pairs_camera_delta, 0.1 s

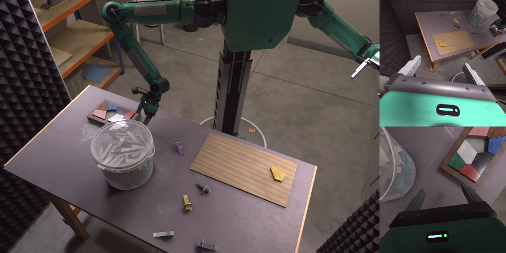R -238 -39 1428, -50 68 54, -31 -72 62, 95. L 696 -165 1153, -65 74 19, -59 -64 48, 110. Base. Camera 1149, 0 -65 -76

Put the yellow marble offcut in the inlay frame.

R: position x=+49 y=+14 z=-12 rotation rx=-0.4 ry=-8.8 rz=-10.2 | L: position x=+0 y=+0 z=+0 | base forward=+0 left=+0 turn_left=+0.0
